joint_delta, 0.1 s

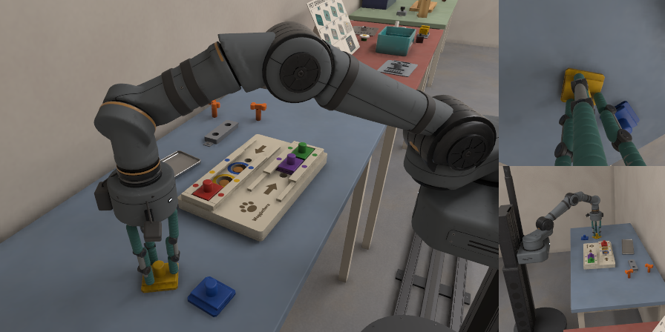R joints -58 23 56 59 -22 77 13, 536 412 30, -1 0 -100, 2 -100 0, 36. Torso joints 685. Base. Camera 161 763 555, 40 -74 -54, -88 -47 0

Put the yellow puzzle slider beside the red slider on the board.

R500500500500500500500479 B500500500
